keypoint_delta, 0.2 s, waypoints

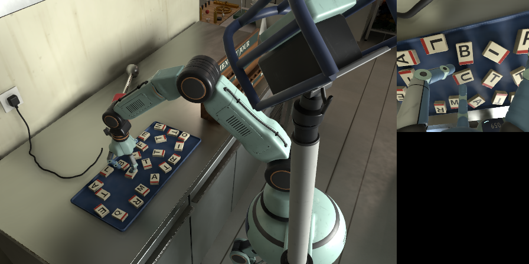R -289 926 865, -4 100 4, 95 3 31, 100, tips 0 -26 146, 98 57 127, -31 18 147. Base. Camera 971, -1 66 75, 100 1 0

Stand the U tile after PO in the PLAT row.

R501509503490494506489502506t500499501i500500500m500500500 B500500500
